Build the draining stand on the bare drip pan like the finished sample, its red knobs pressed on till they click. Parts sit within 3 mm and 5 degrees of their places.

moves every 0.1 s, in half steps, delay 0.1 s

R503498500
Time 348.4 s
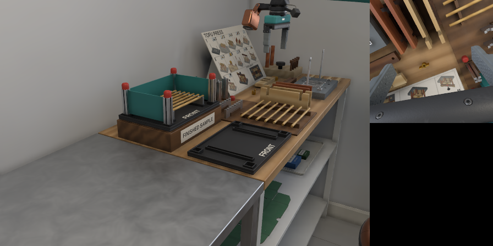C521 R584553588500600500429500429110

E490505
E465518
E435534
E412546
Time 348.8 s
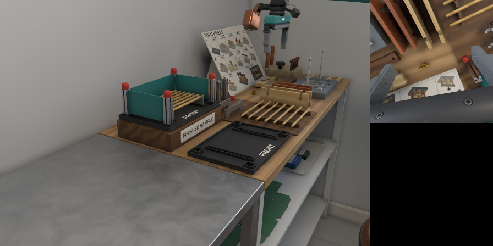C521 R584553588500600500429500429110

E410547
E431536
hold
hold
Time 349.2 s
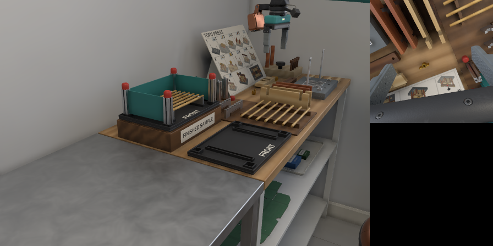C521 R584553588500600500429500429110

hold
hold
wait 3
B505501500
B518504500
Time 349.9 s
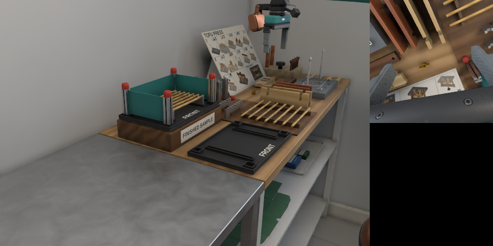C521 R584553588500600500429500429110

B534507500
B546509500
B549510500
B543509500
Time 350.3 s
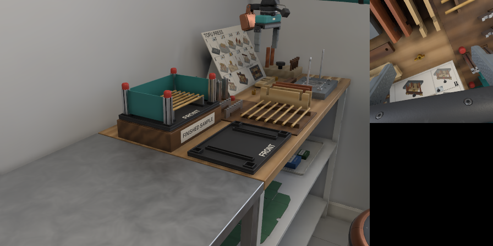C521 R574554595500600500429500429110

B530506500
hold
hold
hold
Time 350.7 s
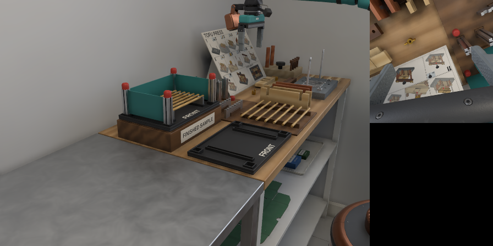C521 R563554602500600500429500429110

R500498500
hold
hold
hold
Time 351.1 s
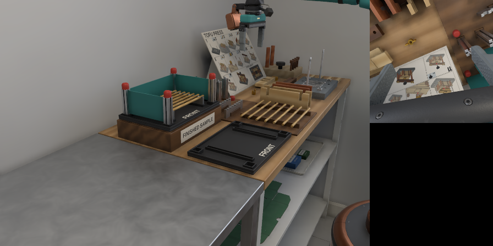C521 R564553602500600500429500429110

hold
R501490496500504500500
R497484492500508500500
R493490482500516500500
R490504470500526500460
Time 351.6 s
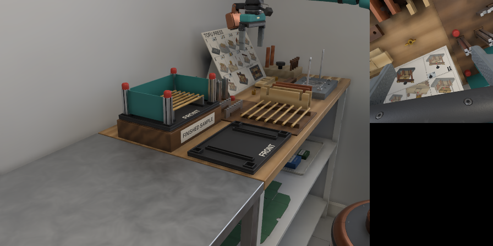C521 R563552601500600500428500430110

R483524460500536500460
R479536450500544500460
R476542446500548500460
R475544444500550500460
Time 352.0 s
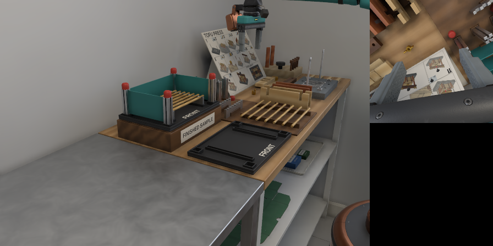C521 R561555596500600500418500443070

R477546445500552500475
R477546444500552500500
R476548442499552502500
R475546443499552502500
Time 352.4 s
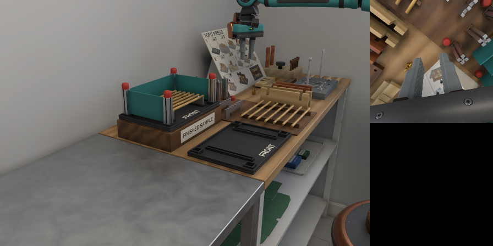C521 R557562588501600500405501468024

R475546444499552502500
R476546443500550500500
R476546443500550500500
R476546443500550500500
